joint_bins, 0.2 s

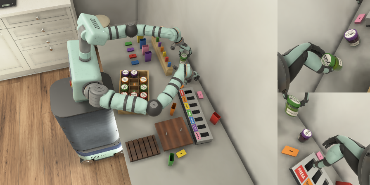R joints 87 53 -60 77 91 -77 52, 676 -181 982, 0 0 -100, 97 24 0, 63, tips 12 2 105, 18 78 106, 3 77 105. L joints 94 25 -57 43 87 -72 35, 729 50 967, 0 0 -100, -93 37 0, 39, tips 13 -10 105, 18 -63 105, 3 -61 105. Torso joints 200. Base. Camera 115 -954 2158, 15 54 -82, 96 -27 0

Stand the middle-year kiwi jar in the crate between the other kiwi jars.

128 128 128 128 128 128 128 203 128 128 128 128 128 128 128 128 128 141 129 139 122 143 109 115 77 128 123 126 128 131 128 128 129 128 128 128 128 128
